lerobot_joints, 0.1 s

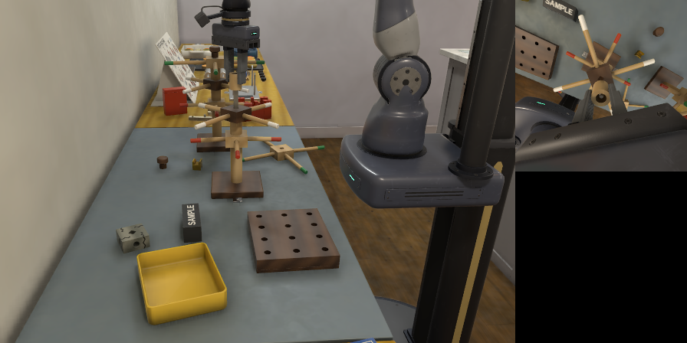R joints 10 17 94 0 69 125, 435 -69 1090, 1 -1 -100, 70 -71 1, 28. Torso joints 550. Base. Camera 462 1009 1323, -7 -91 -40, -100 7 1
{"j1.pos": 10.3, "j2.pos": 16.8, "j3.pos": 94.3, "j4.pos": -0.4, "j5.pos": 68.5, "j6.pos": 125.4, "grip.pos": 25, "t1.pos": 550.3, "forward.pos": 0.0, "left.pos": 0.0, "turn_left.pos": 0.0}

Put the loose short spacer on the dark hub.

{"j1.pos": 10.4, "j2.pos": 18.5, "j3.pos": 96.5, "j4.pos": -0.4, "j5.pos": 64.6, "j6.pos": 125.3, "grip.pos": 0, "t1.pos": 550.3, "forward.pos": -0.1, "left.pos": -0.1, "turn_left.pos": 0.0}
